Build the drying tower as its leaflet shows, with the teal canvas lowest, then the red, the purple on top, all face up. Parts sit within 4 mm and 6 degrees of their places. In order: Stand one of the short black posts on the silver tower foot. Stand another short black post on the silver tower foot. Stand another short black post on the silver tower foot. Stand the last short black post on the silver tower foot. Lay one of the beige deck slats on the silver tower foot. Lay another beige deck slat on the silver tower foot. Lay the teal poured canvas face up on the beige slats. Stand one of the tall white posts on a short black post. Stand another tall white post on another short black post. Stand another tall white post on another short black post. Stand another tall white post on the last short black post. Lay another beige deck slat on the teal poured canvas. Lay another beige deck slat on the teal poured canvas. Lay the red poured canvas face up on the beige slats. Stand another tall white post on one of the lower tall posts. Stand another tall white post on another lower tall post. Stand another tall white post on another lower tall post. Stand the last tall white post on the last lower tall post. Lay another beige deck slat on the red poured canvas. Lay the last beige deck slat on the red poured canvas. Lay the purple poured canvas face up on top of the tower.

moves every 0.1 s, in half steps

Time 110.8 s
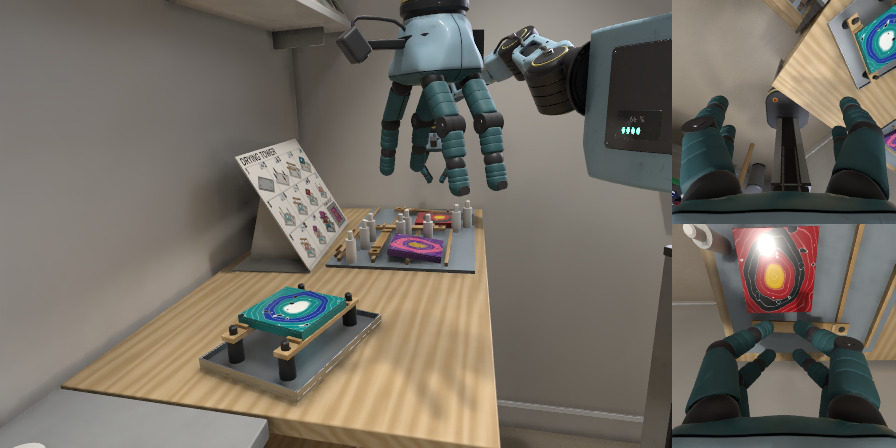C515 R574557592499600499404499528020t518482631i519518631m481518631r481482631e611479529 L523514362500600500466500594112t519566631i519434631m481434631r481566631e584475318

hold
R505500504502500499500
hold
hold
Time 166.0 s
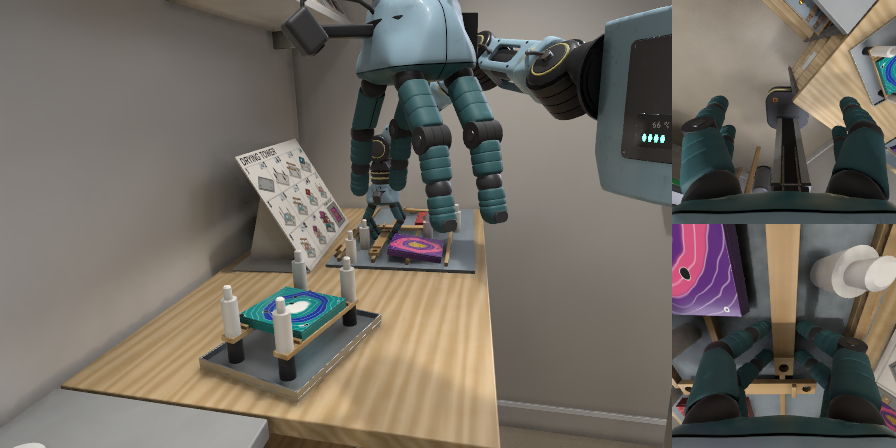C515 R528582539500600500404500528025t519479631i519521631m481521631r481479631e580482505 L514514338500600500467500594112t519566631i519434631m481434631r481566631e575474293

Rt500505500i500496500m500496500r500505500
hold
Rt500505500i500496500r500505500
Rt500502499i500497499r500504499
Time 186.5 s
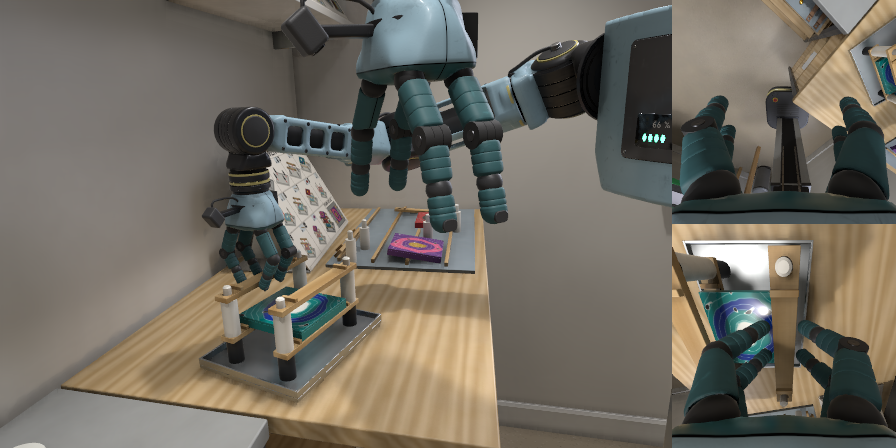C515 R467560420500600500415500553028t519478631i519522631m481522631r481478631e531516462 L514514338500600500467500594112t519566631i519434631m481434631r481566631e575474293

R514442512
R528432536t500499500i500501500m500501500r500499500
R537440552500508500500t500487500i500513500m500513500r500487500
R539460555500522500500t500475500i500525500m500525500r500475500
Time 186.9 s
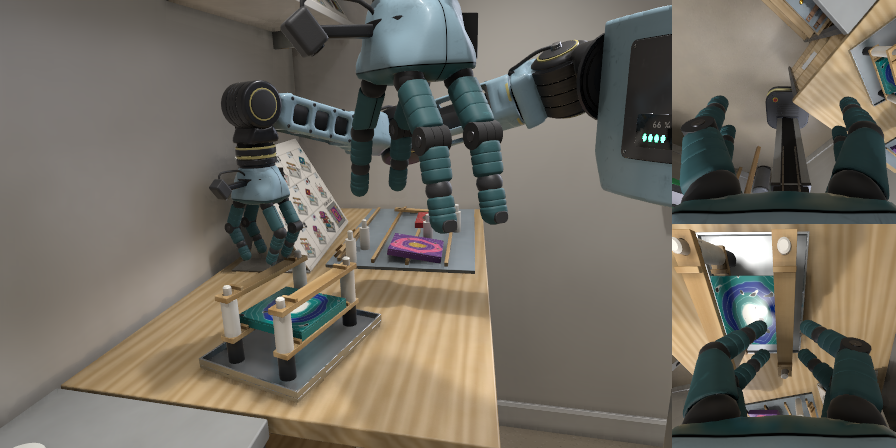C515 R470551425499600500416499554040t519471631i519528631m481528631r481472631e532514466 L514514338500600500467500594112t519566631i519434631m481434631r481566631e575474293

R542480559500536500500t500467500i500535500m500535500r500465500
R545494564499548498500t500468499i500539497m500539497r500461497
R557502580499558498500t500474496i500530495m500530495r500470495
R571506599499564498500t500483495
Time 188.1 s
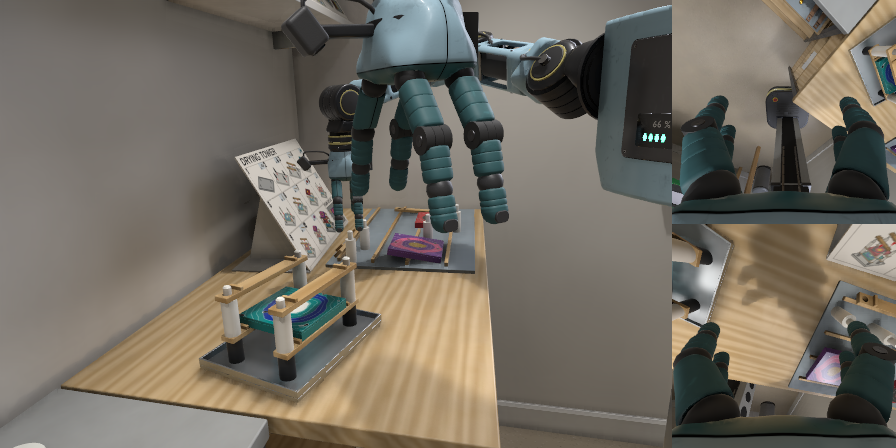C515 R505553477500600500504500600112t518427627i519573627m481573627r481427627e573480503 L514514338500600500467500594112t519566631i519434631m481434631r481566631e575474293

R606508656500586500500
R604508654500588500500
R606510653500588500500
R605510651500588500500
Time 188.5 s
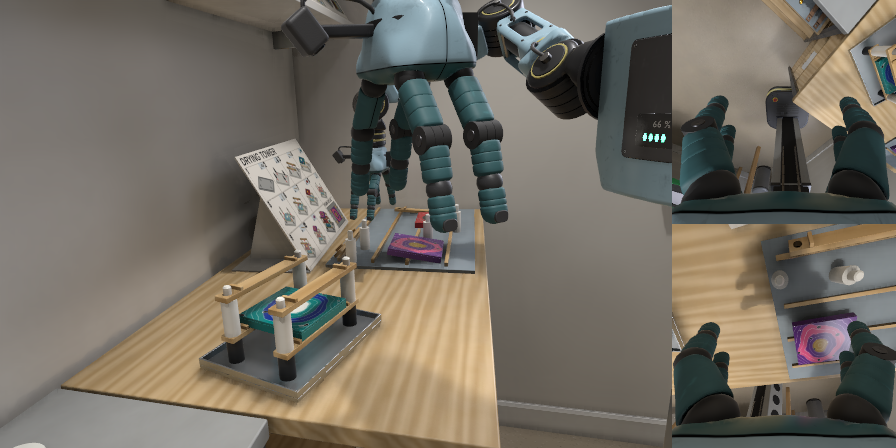C515 R521555501500600499548501588112t518427627i519573627m481573627r481427627e588466501 L514514338500600500467500594112t519566631i519434631m481434631r481566631e574474293

R605510651502590499500
R604510650502590499500
R604510650503590498500
R601510646502590499500
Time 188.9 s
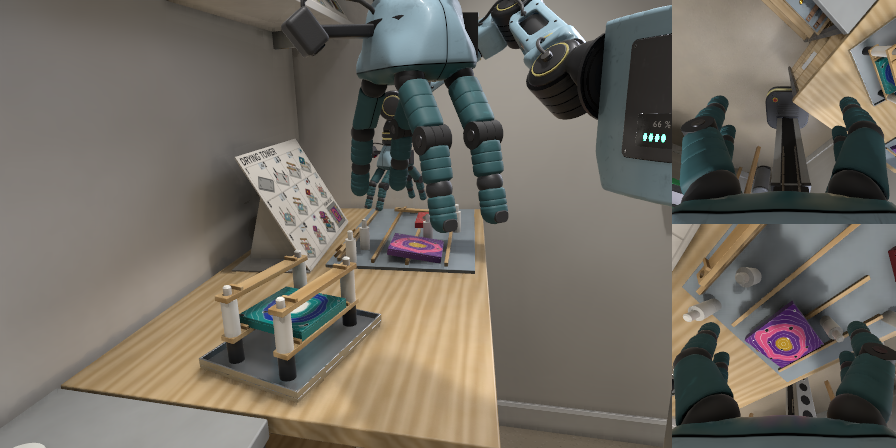C515 R536557524500600499583501556112t518427627i519573627m481573627r481427627e596462499 L514514338500600500467500594112t519566631i519434631m481434631r481566631e574474293

R600510645502590499500
R600510645502590499500
R594510632503588498500
R581510614503588498500
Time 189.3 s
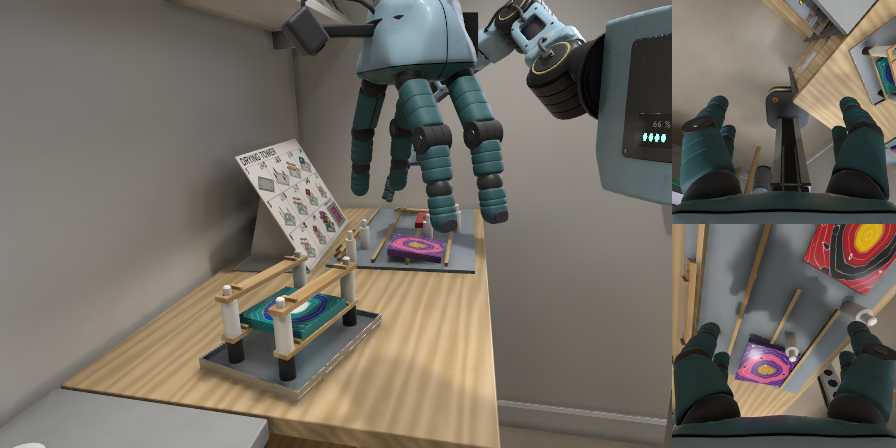C515 R550559545500600499599500512112t518427627i519573627m481573627r481427627e599465500 L514514338500600500467500594112t519566631i519434631m481434631r481566631e574474293

R571510599503580498500
R564514594502568499500
R569522601502548499500
R576534610502528499500
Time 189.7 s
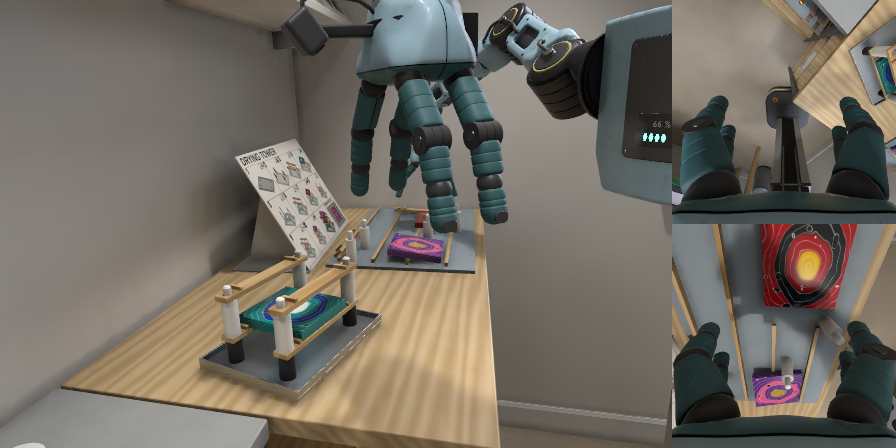C515 R561561560500600499597500476112t518427627i519573627m481573627r481427627e597470502 L514514338500600500467500594112t519566631i519434631m481434631r481566631e575474293

R574540607
R562540591e476600522
R541530562e480580514
R520516532
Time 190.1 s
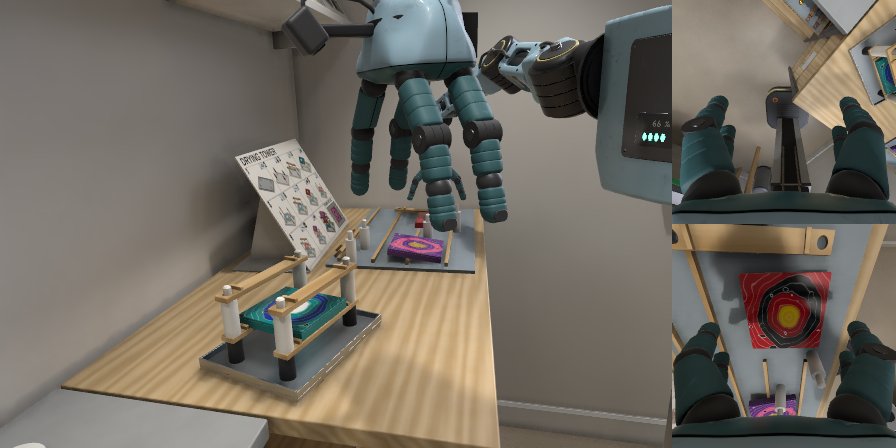C515 R570567574500600499596500473112t518427627i519573627m481573627r481427627e594484506 L514514338500600500467500594112t519566631i519434631m481434631r481566631e575474293

hold
R502500503
hold
hold
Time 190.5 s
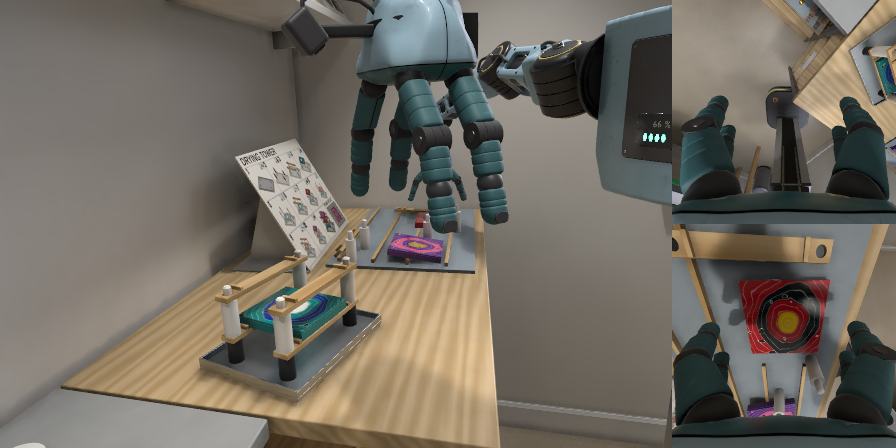C515 R570568575501600500596499473112t518427627i519573627m481573627r481427627e593487507 L514514338500600500467500594112t519566631i519434631m481434631r481566631e575474293

hold
R502502499
R502518496
R504540495501500502500e502532503
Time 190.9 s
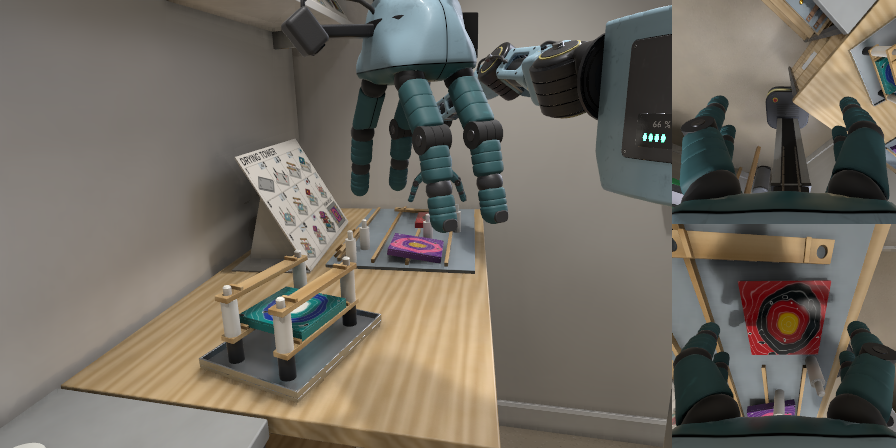C515 R570569575500600500596499473112t518427627i519573627m481573627r481427627e593488507 L514514338500600500467500594112t519566631i519434631m481434631r481566631e575474293

R505564497e500552503 Le498506504
R505578497e496568501 Le497506502
R503572498e490566503
R500556497e488556501
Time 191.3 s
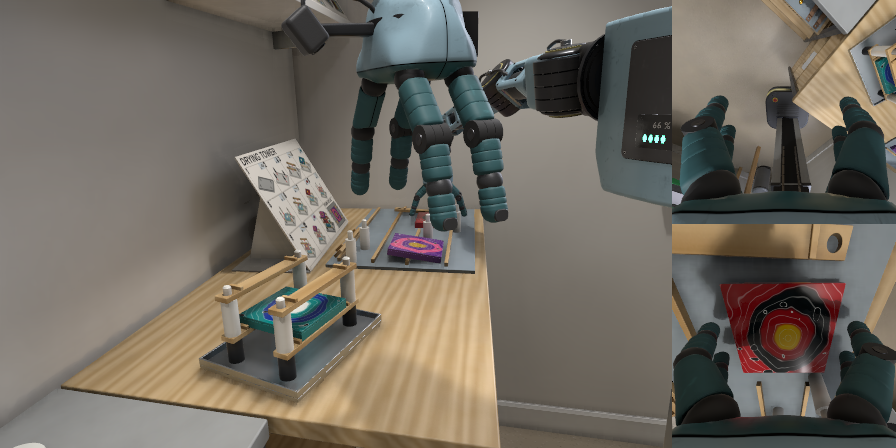C515 R571580575500600500596500473112t518427627i519573627m481573627r481427627e593496507 L514514338500600500467500594112t519566631i519434631m481434631r481566631e574475293

R499534498e489536498
hold
hold
Rt500506503i500496503m500494503r500505503
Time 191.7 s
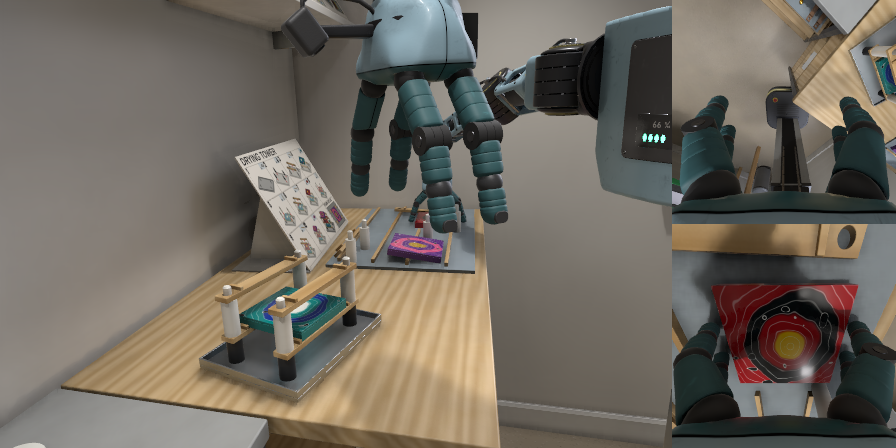C515 R570584575500600500596500473112t518427627i519572627m481573627r481427627e592500507 L514514338500600500467500594112t519566631i519434631m481434631r481566631e574475293

Rt500512504i500489504m500488504r500511504
hold
Rt500500501i500497501m500497501r500503501
Rt500502501i500492503m500492503r500506502
Rt500504502i500491504m500491504r500508503
hold
Ri500492503
hold
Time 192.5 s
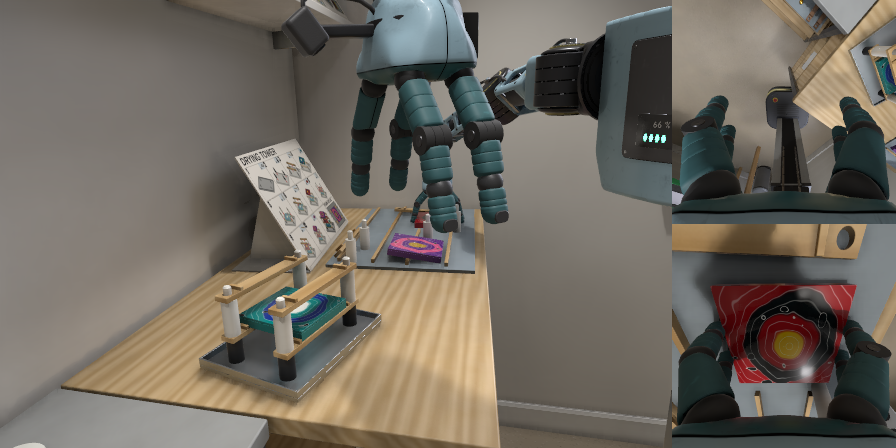C515 R570583575500600500596500473112t518432630i519567630m481567630r481433629e592500507 L514514338500600500467500594112t519566631i519434631m481434631r481566631e574475293

Ri500493502
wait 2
R502474496
R502446496e524464503
R501400494e539434499 Le498502501
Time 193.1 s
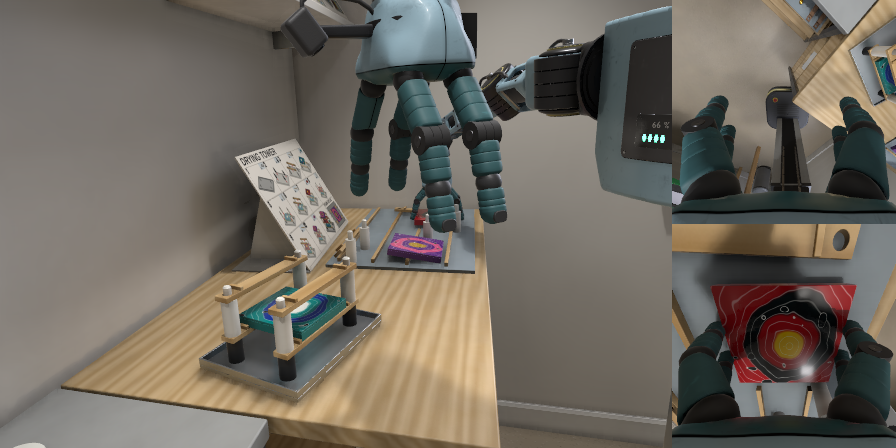C515 R570580575500600500596500473112t518433630i519567630m481567630r481433629e593498507 L514514338500600500467500594112t519566631i519434631m481434631r481566631e574475293

R495366486 Le501492502
R480362465500490500500
R464378442500478500500
R456416435498456501500
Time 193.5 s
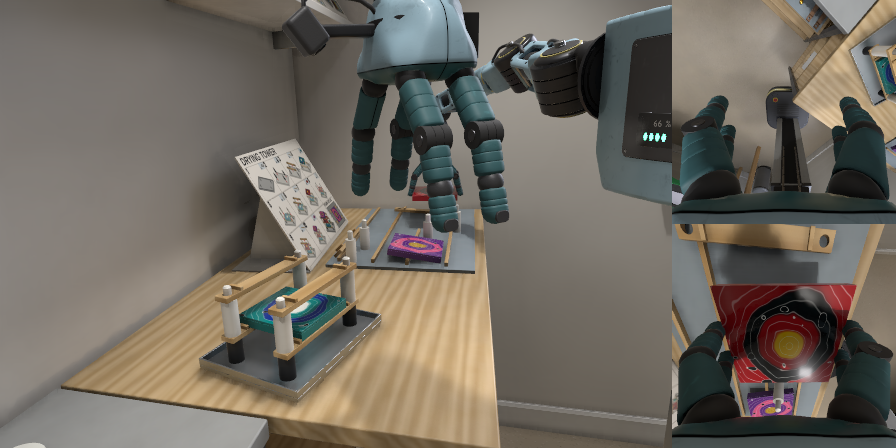C515 R567561570500600501598500479112t518433630i519567630m481567630r481433629e601484506 L514514338500600500467500594112t519566631i519434631m481434631r481566631e574475293

R456448435498434501500
R451474427498418501500e521464488
R441484414498410501500
R433488398498408501500
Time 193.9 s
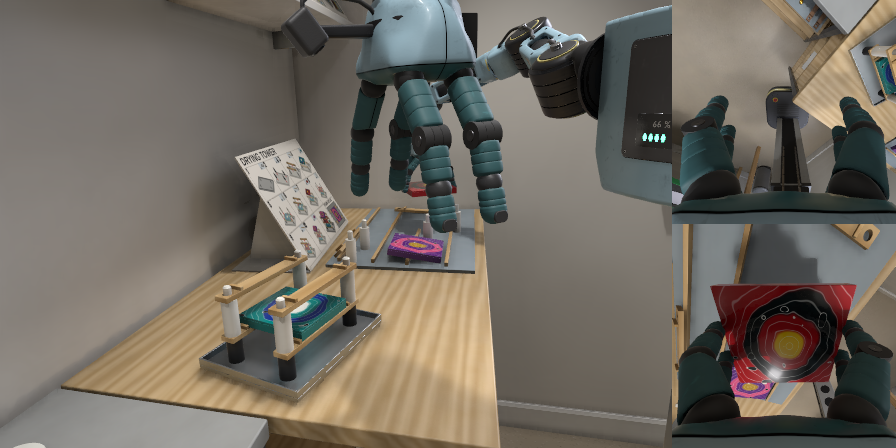C515 R559556559500600501598500519112t518433630i519567630m481567630r481433629e606477503 L514514338500600500467500594112t519566631i519434631m481434631r481566631e574474293

R427488390498406501500
R425490387498406501500
R425490387498406501500m500493502
R425490387497406500500
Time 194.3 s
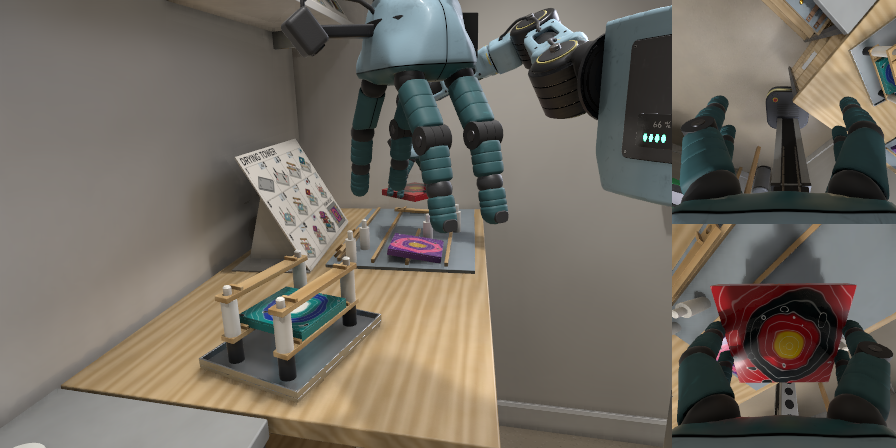C515 R547555543500600501578499563112t518433630i519567630m481567630r481433630e607473502 L514514338500600500467500594112t519566631i519434631m481434631r481566631e574475293

R425490387497406500500
R426490388497406500500
R427490387498406501500
R428490389498406501500
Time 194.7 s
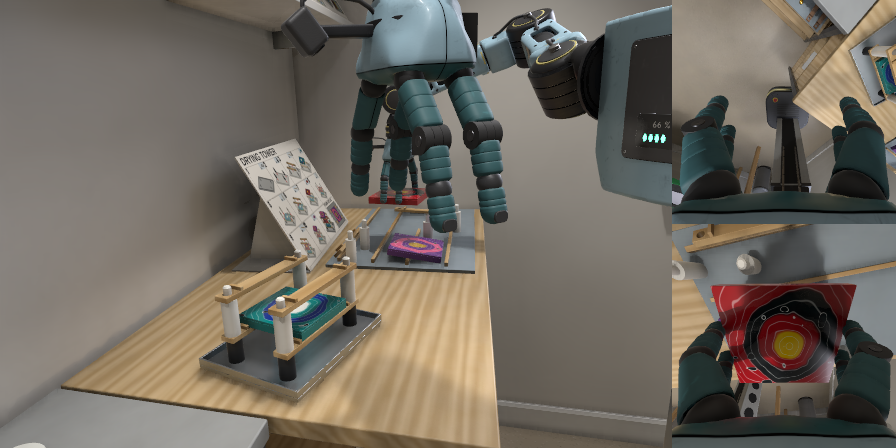C515 R536553526500600501539499592112t518433630i519567630m481567630r481433630e605473502 L514514338500600500467500594112t519566631i519434631m481434631r481566631e574474293

R431490389498406501500
R432490391498406501500
R435490391498406501500
R435490391498408501500
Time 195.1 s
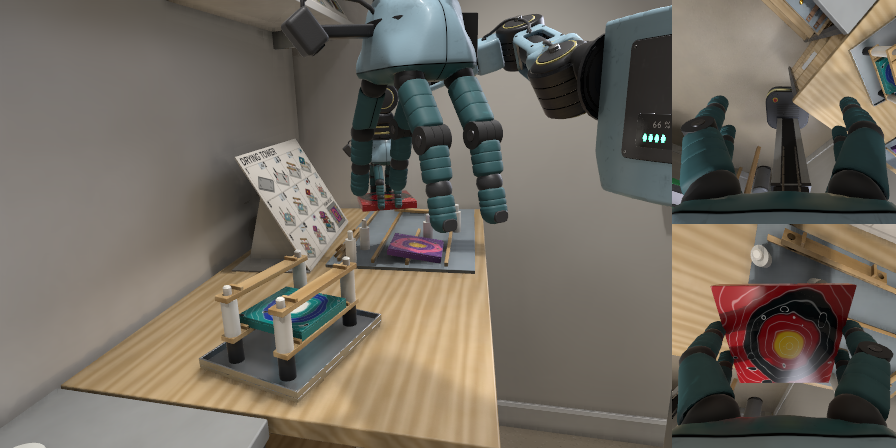C515 R525552510500600500490500599112t518433630i519567630m481567630r481433630e599474504 L514514338500600500467500594112t519566631i519434631m481434631r481566631e574474293

R437490390498408501500e445530512
R438490392498408501500e439536511
R439490394498408501500
R442490394500406500500
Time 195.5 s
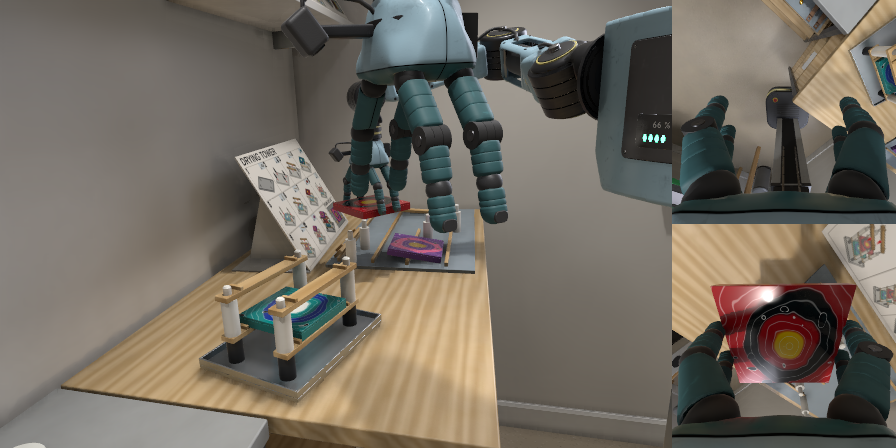C515 R515551493500600500444500583112t518433630i519567630m481567630r481433630e591479505 L514514338500600500467500594112t519566631i519434631m481434631r481566631e575474293

R444488393500406500500
R446488393500408500500
R446490393498408501500
R448490395498408501500
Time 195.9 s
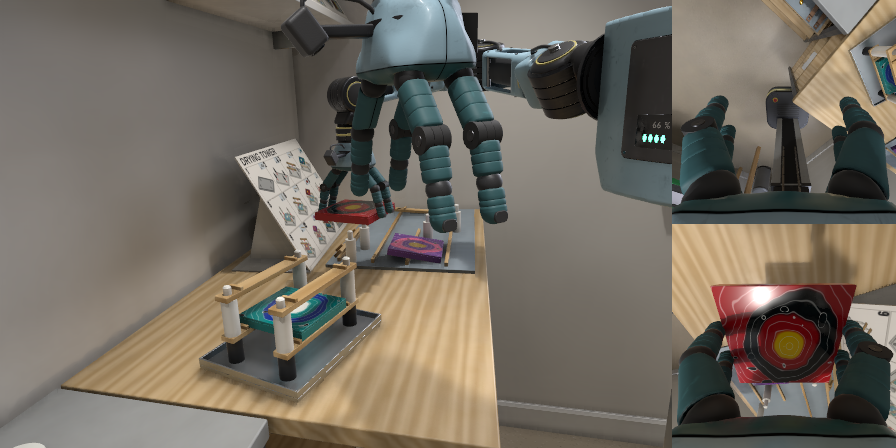C515 R507550478500600500412500547112t518433630i519567630m481567630r481433630e579484505 L514514338500600500467500594112t519566631i519434631m481434631r481566631e575474293

R448490395498408501500
R450490395498408501500
R451490397498408501500
R453490396500406500500
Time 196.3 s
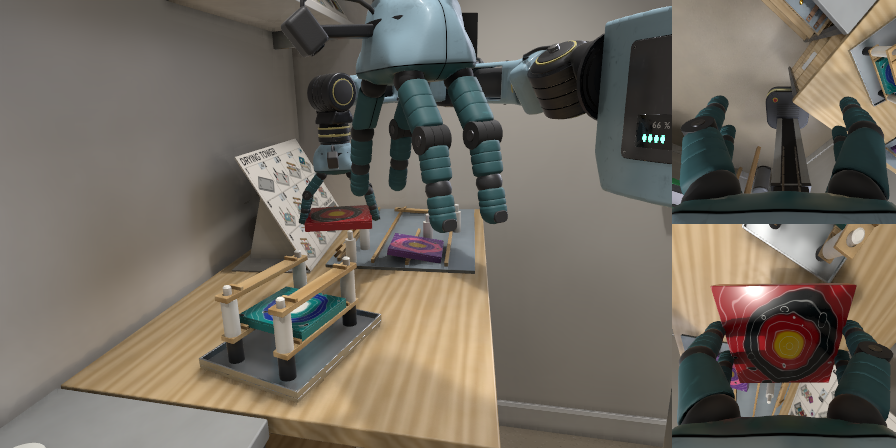C515 R498548462500600500400500500112t518433630i519567630m481567630r481433630e566492502 L514514338500600500467500594112t519566631i519434631m481434631r481566631e575474293

R453490396500406500500
R453488396500408500500e410544446
R457490401498408501500
R465490417500408503500
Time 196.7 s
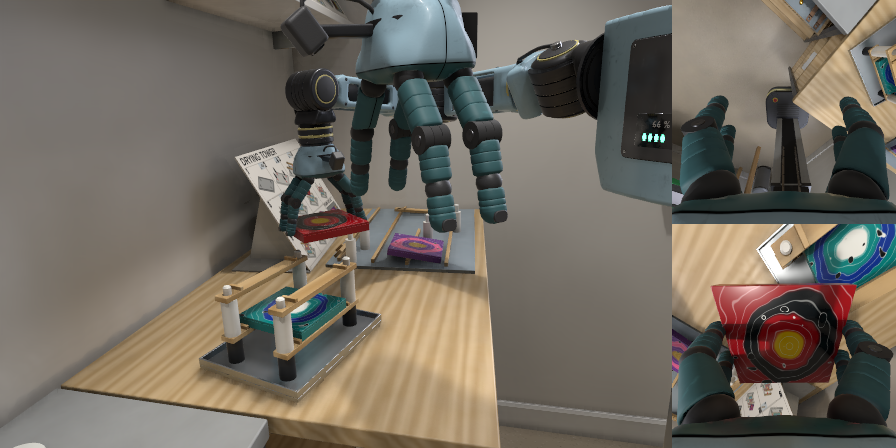C515 R491547447501600500412501453112t518433630i519567630m481567630r481433630e552500495 L514514338500600500467500594112t519566631i519434631m481434631r481566631e575474293

R474492435500408503500
R474494440500416503500
R470500430501428502500
R456508404500452500500
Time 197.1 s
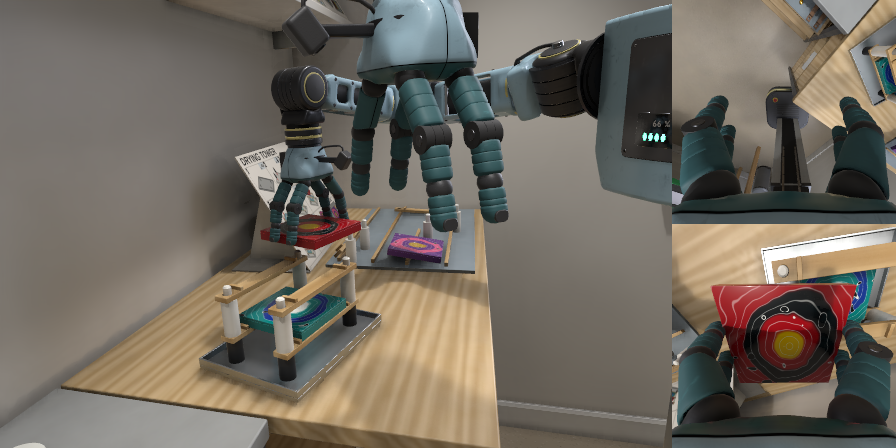C515 R486547437501600500440500420112t518433630i519567630m481567630r481433630e545503488 L514514338500600500467500594112t519566631i519434631m481434631r481566631e575474293

R444518380
R445524382
R457524401500496503500
R474516435
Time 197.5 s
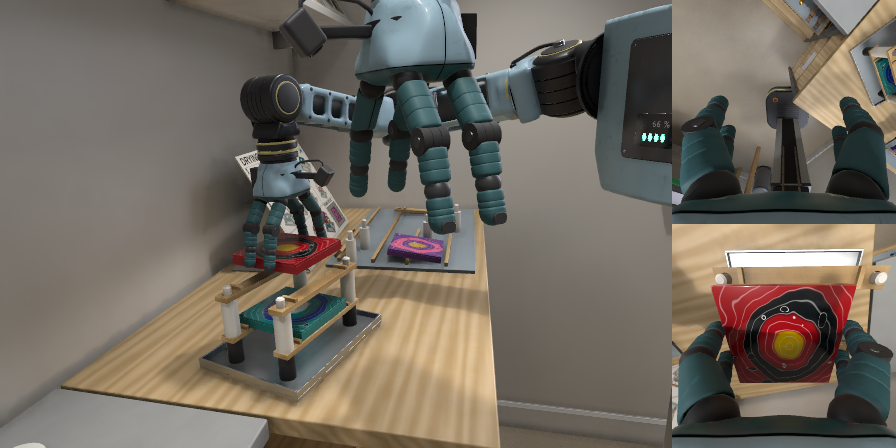C515 R478550420502600500447501415112t518433630i519567630m481567630r481433630e534507473 L514514337500600500467500594112t519566631i519434631m481434631r481566631e575474293

hold
R498502487
hold
hold
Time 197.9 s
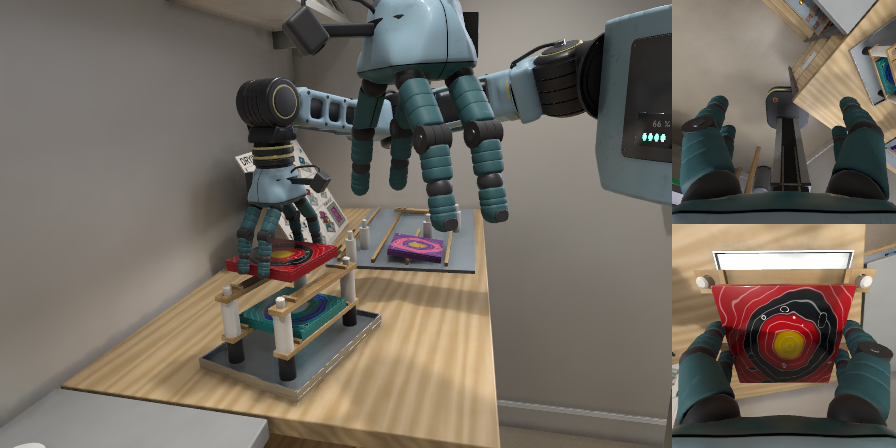C515 R477551418500600500447500415112t518433630i519567630m481567630r481433630e532508470 L514514338500600500467500594112t519566631i519434631m481434631r481566631e575474293

hold
R503498498
R508500497
R509504496
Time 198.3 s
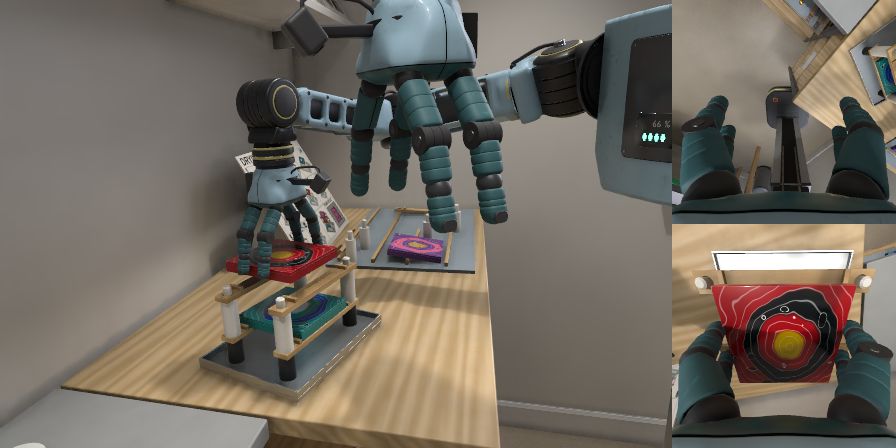C515 R477551417500600500447500415112t518433630i519567630m481567630r481433630e532508470 L514514338500600500467500594112t519566631i519434631m481434631r481566631e575474293

R511506495
R511508492
R511508492
R511510492
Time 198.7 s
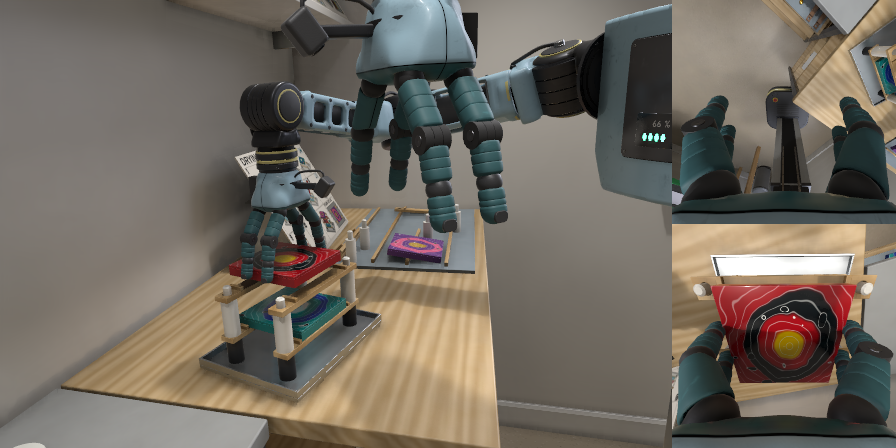C515 R478553417500600500447500415112t518433630i519567630m481567630r481433630e532508470 L514514338500600500467500594112t519566631i519434631m481434631r481566631e575474293

R510510493
R508512494
R507512495
R505514497
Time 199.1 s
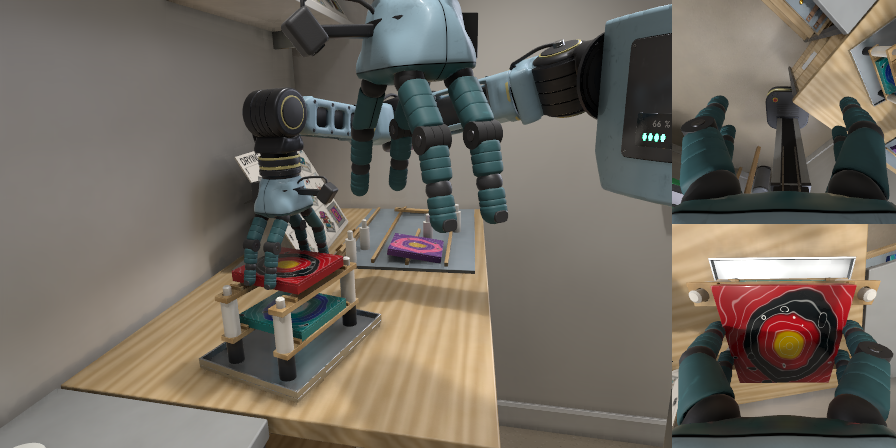C515 R479555416500600500447500415112t518433630i519567630m481567630r481433630e533509470 L514514338500600500467500594112t519566631i519434631m481434631r481566631e575474293

R505514497e500500500
R504512499
R504508499
hold
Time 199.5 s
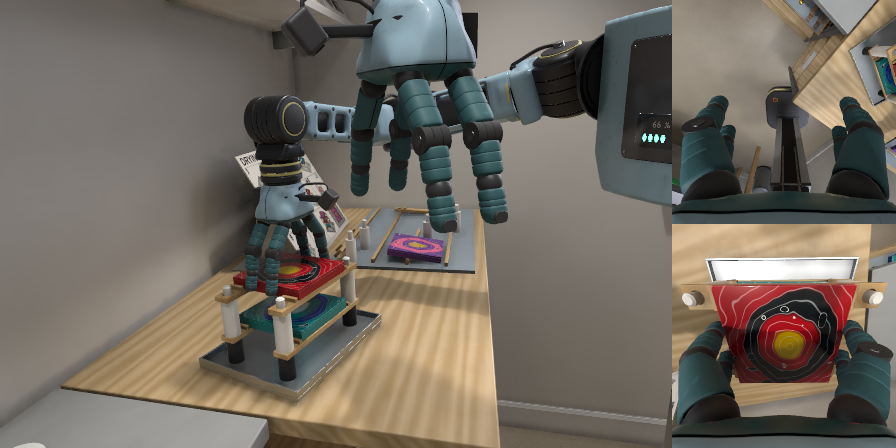C515 R480557416500600500447500415112t518433630i519567630m481567630r481433630e533509471 L514514338500600500467500594112t519566631i519434631m481434631r481566631e575474293

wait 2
Rt500502501i500497501m500497501r500504502
Rt500501500i500499500m500499500r500501500
Rt500498500i500502500m500502500r500498500
Rt500496499i500504499m500504499r500496499
Rt500491496i500508496m500508496r500491496
Rt500494496i500506496m500506496r500494496
Rt500497498i500503498m500503498r500497498
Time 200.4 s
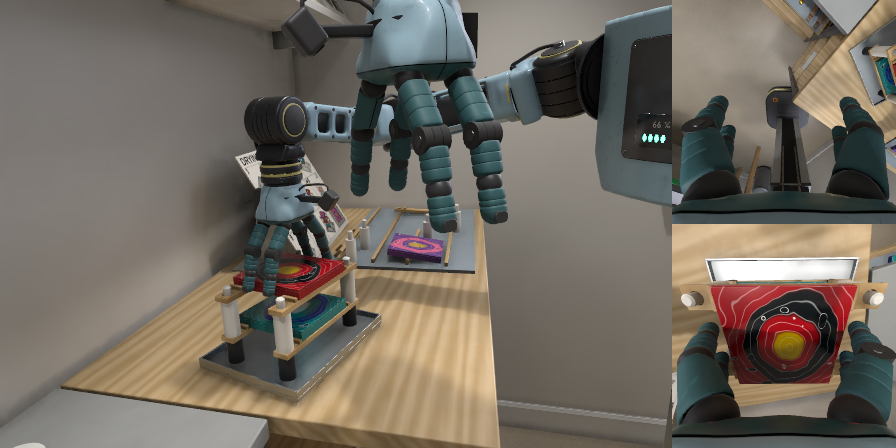C515 R480557416500600500447500415112t518426627i519573627m481573627r481427627e533509471 L514514338500600500467500594112t519566631i519434631m481434631r481566631e575474293

Rt500501500
R502492499
R502480499r500501500
R503462500i500499500m500499500
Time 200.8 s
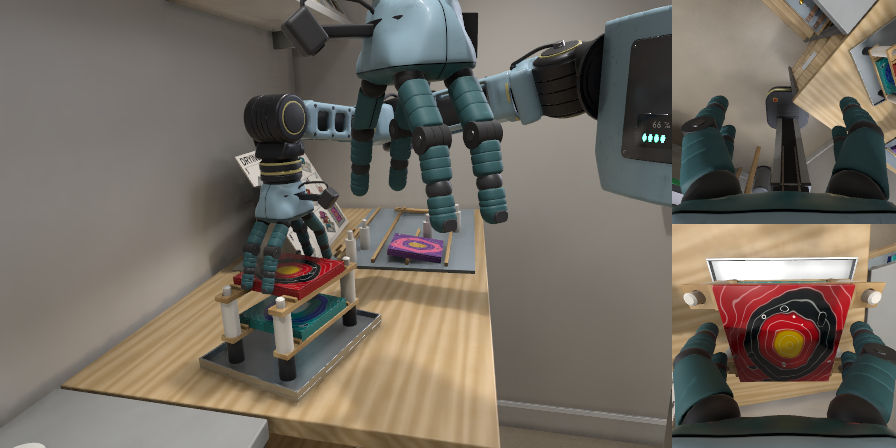C515 R479556416500600500447500415112t518426626i519575626m481575626r481425626e533509471 L514514338500600500467500594112t519566631i519434631m481434631r481566631e575474293

R504444502r500501500
R509438516t500513505i500488505m500488505r500511505
R514444534i500489505m500489505
R519460551502506499500r500510504
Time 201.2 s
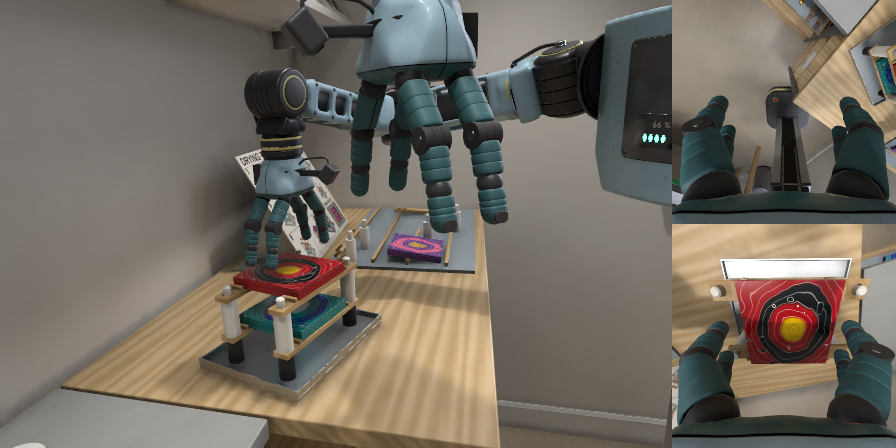C515 R480548419500600500447500415112t518437631i519566630m481566630r481434630e533507472 L514514338500600500467500594112t519566631i519434631m481434631r481566631e575474293

R522476558502516499500t500512501i500490502m500489502r500511502
R524488564502526499500t500512500i500486501m500486501r500514501
R527496572500532500500t500511499r500513500
R529500582500536500500t500511500i500489500m500489500r500511500
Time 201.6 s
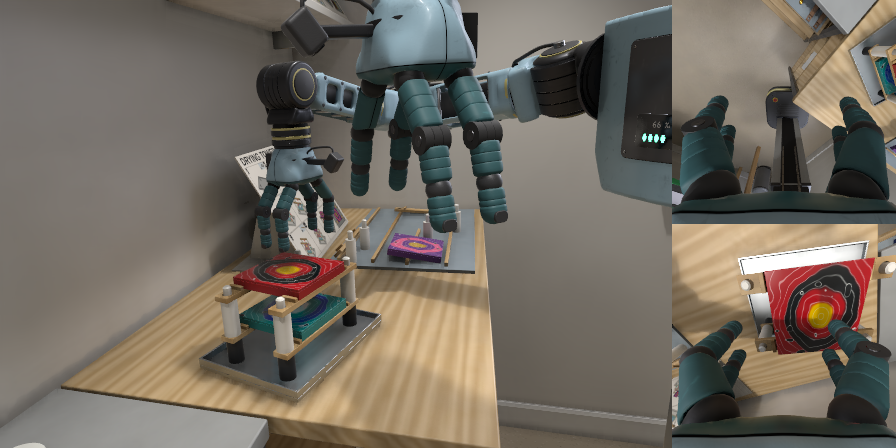C515 R483546429500600500436500423087t518450631i519553631m481553631r481448631e537505479 L514514338500600500467500594112t519566631i519434631m481434631r481566631e575474293

R533504594500536500500t500512500i500489500m500489500r500511500
R536506602502536499500t500512500i500489500m500489500r500512500
R538506608502536499500t500512500i500489500m500489500r500511500
R539506610502538499500t500512500i500489500m500489500r500511500
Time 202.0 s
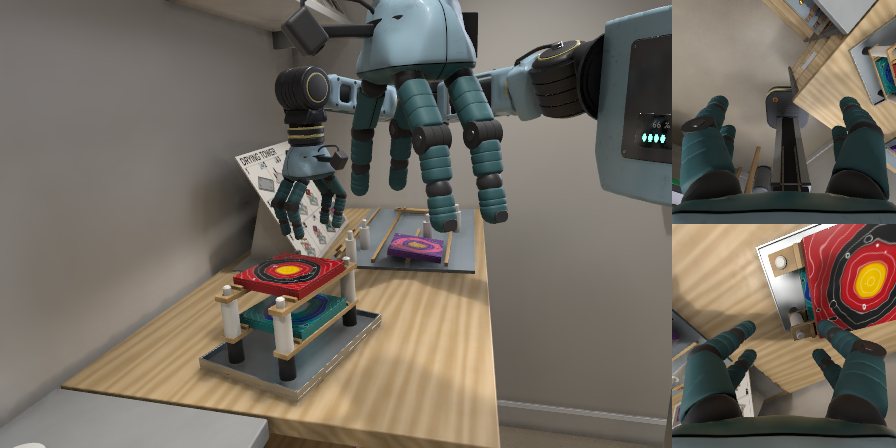C515 R488547444500600500423500436060t519465631i519541631m481540631r481460631e547502490 L514514338500600500467500594112t519566631i519434631m481434631r481566631e575474293

R539506610500538500500t500512500i500489500m500489500r500512500
R539504610500538500500t500512500i500488500m500488500r500512500
R540504611500538500500t500512500i500488500m500488500r500512500
R540506611502540499500t500505500i500488500m500487500r500513500
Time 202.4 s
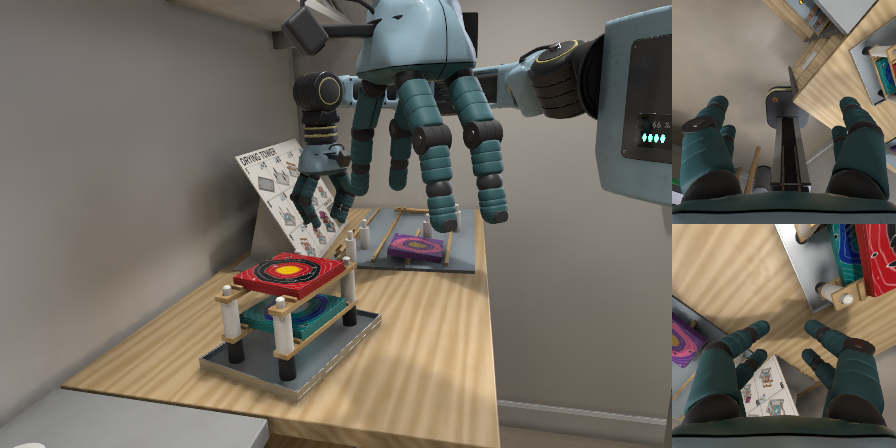C515 R494548461500600500412499453032t519479631i519528632m481527632r481474632e559496499 L514514338500600500467500594112t519566631i519434631m481434631r481566631e575474293

R540506611502542499500i500494499m500495499r500502499
R540506611502542499500t500505499i500493498m500493498r500507498
R540506611500542500500t500502500i500495500m500495500r500504500
R540506611500544500500t500503499i500496499m500495499r500506499e563466516
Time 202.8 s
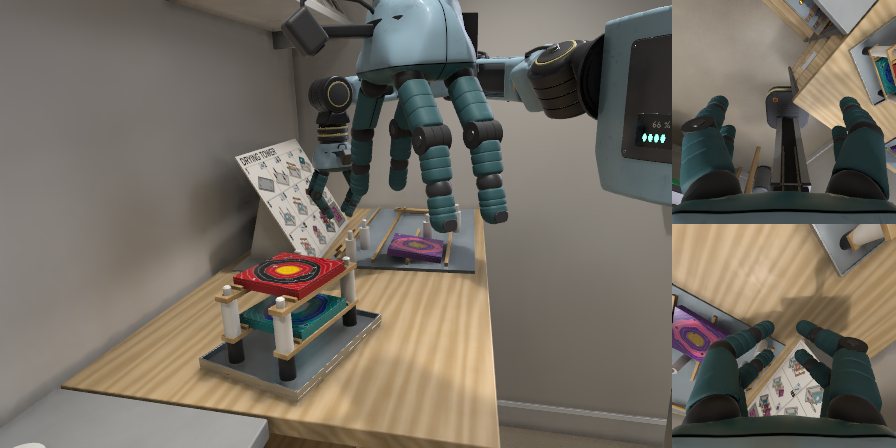C515 R499549478500600500404500473021t519482631i519520631m481519631r481481631e570489503 L514514338500600500467500594112t519566631i519434631m481434631r481566631e575474293

R540506611500544500500t500505498i500491498m500491498r500509498e558474513
R538506613500546500500t500499500i500499500m500499500r500501500
R538508613500548500500t500498501m500501501
R536508607502550499500
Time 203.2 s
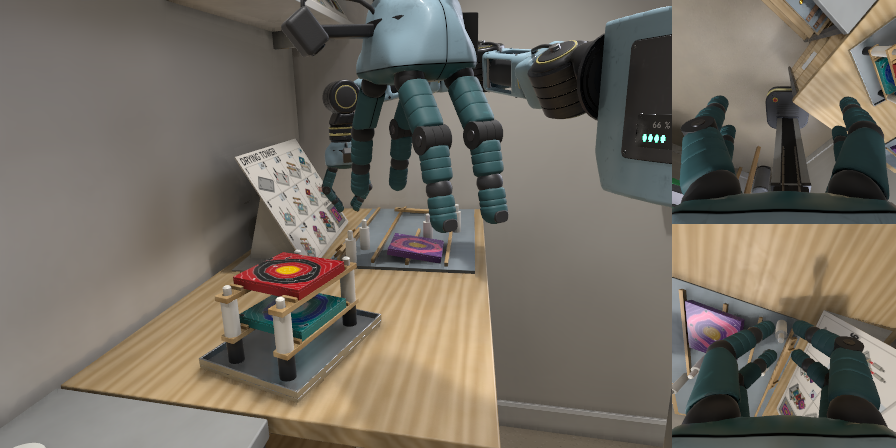C515 R505551495500600499400500497019t519483631i519517630m481517631r481483630e579485505 L514514338500600500467500594112t519566631i519434631m481434631r481566631e575474293

R534506596502552499500r500498501
R533506587502550499500
R530510584500544500500
R531514588501532502500
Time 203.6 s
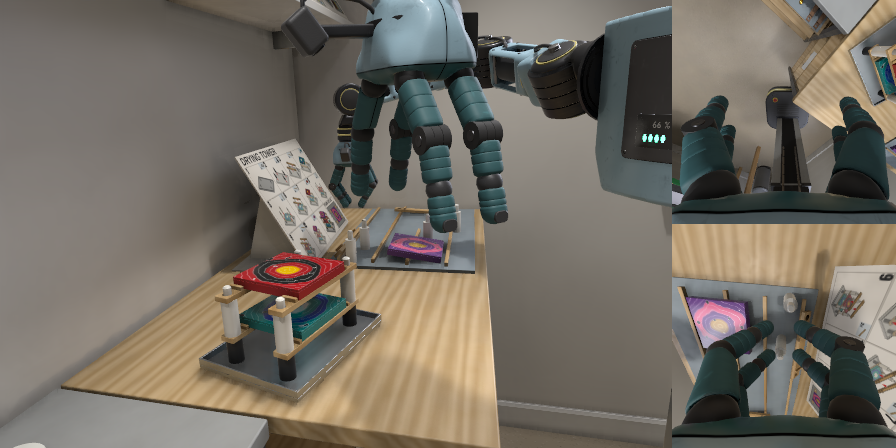C515 R509552509500600499403501523020t519482631i519518631m481518631r481482631e584483506 L514514338500600500467500594112t519566631i519434631m481434631r481566631e575474293

R536518595
R534520596503510500500
R534522589
R528522574
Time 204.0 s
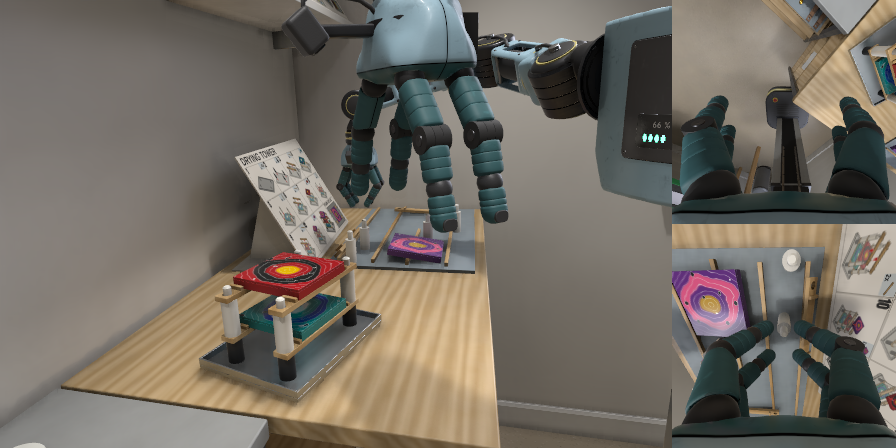C515 R514556523500600500404500529020t519482631i519518631m481518631r481482631e586482506 L514514338500600500467500594112t519566631i519434631m481434631r481566631e575474293

R523518557
R515512538
hold
R506502508
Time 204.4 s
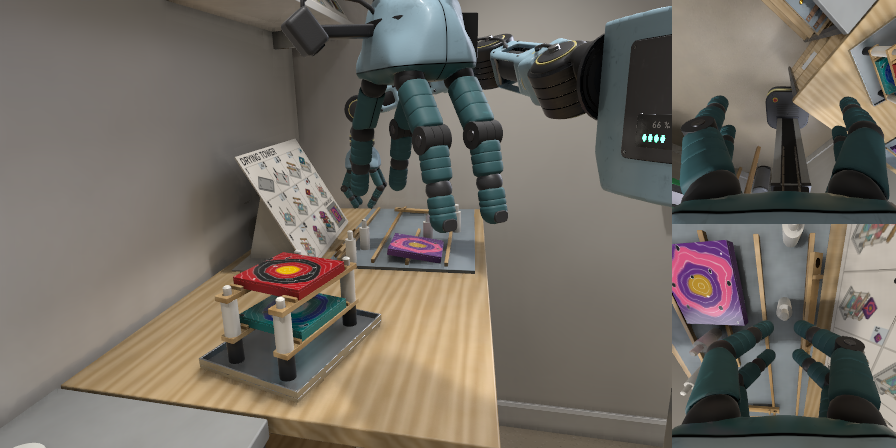C515 R516558529500600500404500529020t519482631i519518631m481518631r481482631e586482506 L514514338500600500467500594112t519566631i519434631m481434631r481566631e575475293

R504500502
hold
hold
R503514500
R501530502
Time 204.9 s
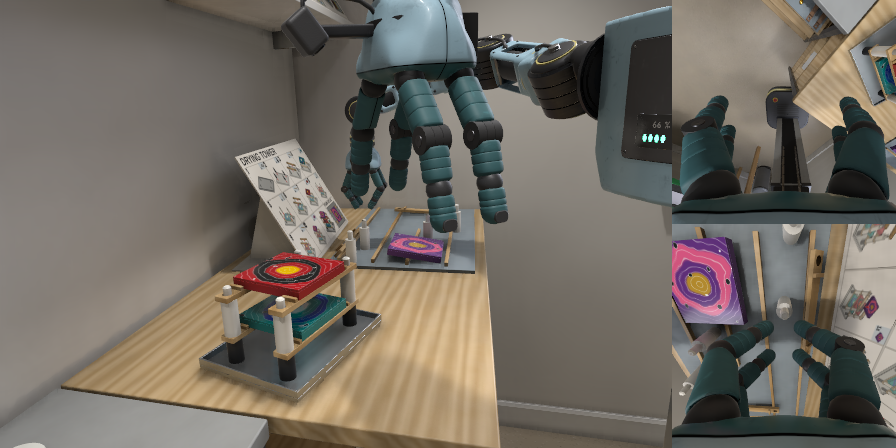C515 R516559530500600500404500529020t519482631i519518631m481518631r481482631e586482506 L514514338500600500467500594112t519566631i519434631m481434631r481566631e575475293

R501548502
R500554500
R502550499
R503538498
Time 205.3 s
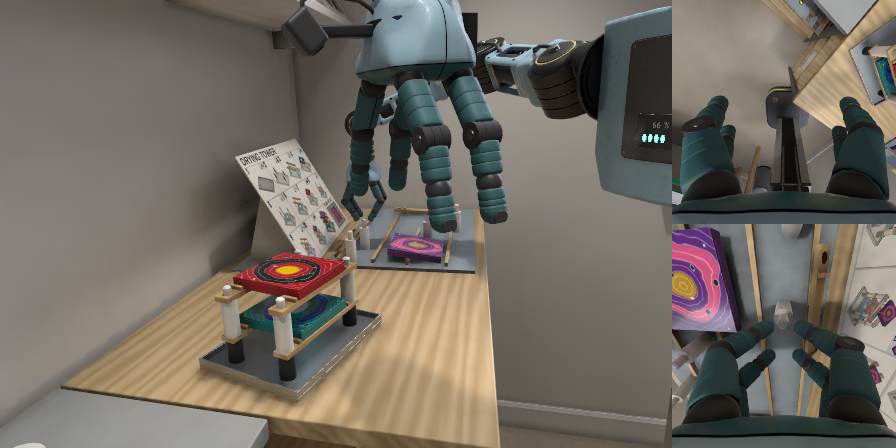C515 R515567530501600500404500529020t519482631i519518631m481518631r481482631e583484506 L514514338500600500467500594112t519566631i519434631m481434631r481566631e575475293

R503524498
hold
hold
Rt500505500i500496500m500495500r500505500
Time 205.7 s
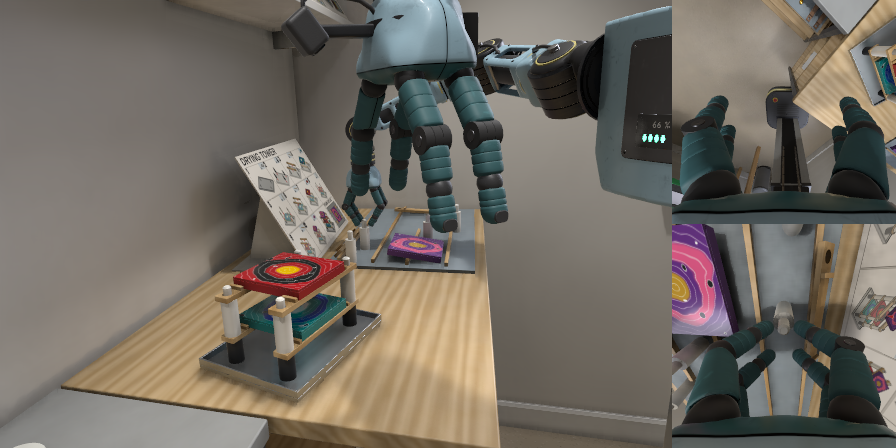C515 R516569530500600500404500529020t519482631i519518631m481518631r481482631e583485506 L514514338500600500467500594112t519566631i519434631m481434631r481566631e575474293

hold
Rt500505500m500495500r500505500
Rt500505500i500496500m500495500r500505500
Ri500496500
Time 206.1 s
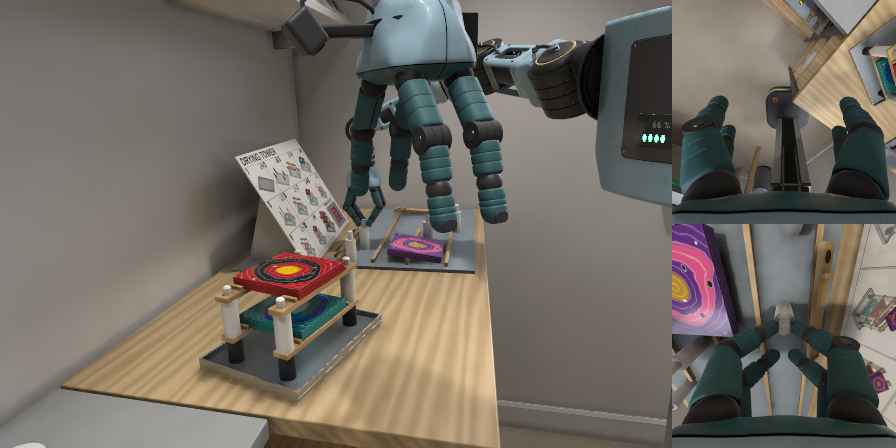C515 R516569530500600500404500529010t519488631i519514631m481512631r481488631e583485506 L514514338500600500467500594112t519566631i519434631m481434631r481566631e575474293

Rt500501500i500496500
Rt500504498i500494497m500494497r500506497
Rt500509496i500487494m500488494r500512494
Rt500511495i500486493m500486493r500513493
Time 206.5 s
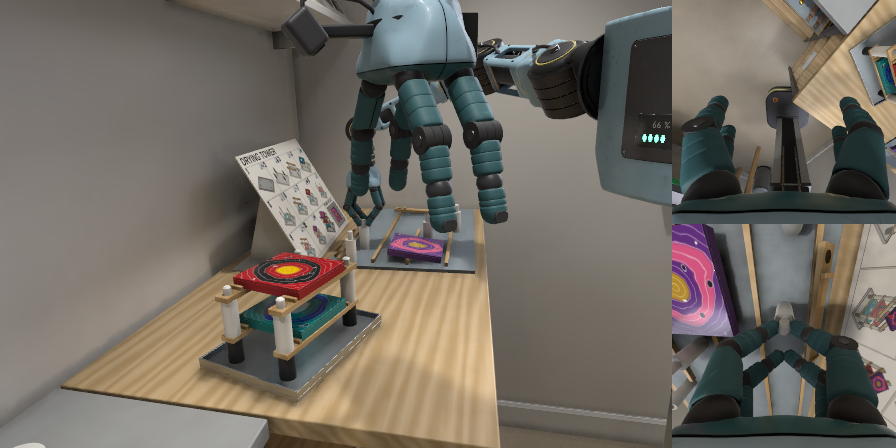C515 R516569530500600500404500529007t519489631i519512630m481506629r481494629e583485506 L514514338500600500467500594112t519566631i519434631m481434631r481566631e575475293

Rt500511495i500485493m500488494r500512494
Rt500511495i500483493m500488494r500512494
Rt500511495i500483492m500487493
Rr500512494
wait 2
R503472500
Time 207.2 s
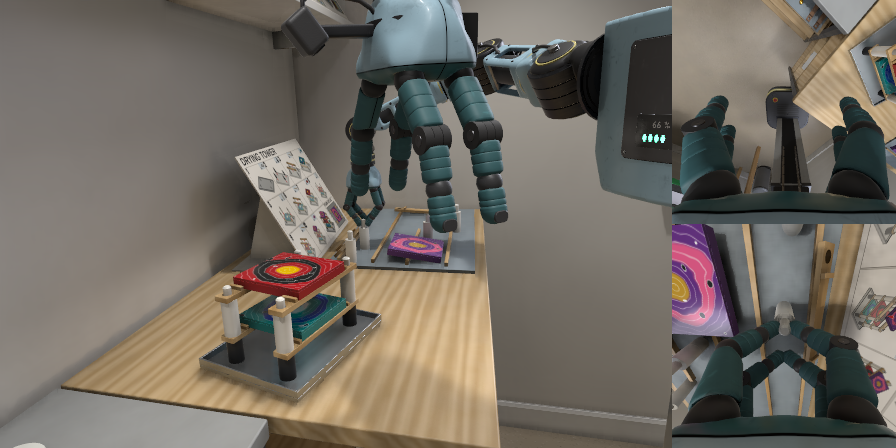C515 R516569530500600500404500529006t519490630i519512630m481505629r481494629e583485506 L514514338500600500467500594112t519566631i519434631m481434631r481566631e575474293

R502444496
R498404480
R491380453
R479388412
